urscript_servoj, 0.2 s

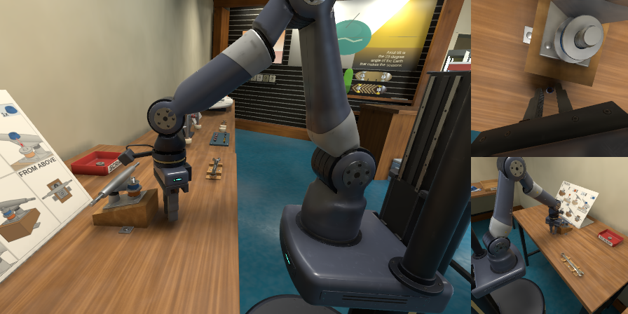R joints -8 30 98 0 52 -23, 457 59 20, 0 0 -100, 52 -85 0, 25. Torso joints 449. Base. Camera 319 515 323, -1 -95 -33, -100 -2 7
servoj([-0.1452, 0.5198, 1.7185, 0.0031, 0.9017, -0.4088])
rq_move(197)
set_torso([0.449])
set_base([0.000, 0.000, 0.0000])

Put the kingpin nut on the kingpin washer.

servoj([-0.1458, 0.5306, 1.7241, 0.0032, 0.8851, -0.4083])
set_base([0.000, 0.000, 0.0002])
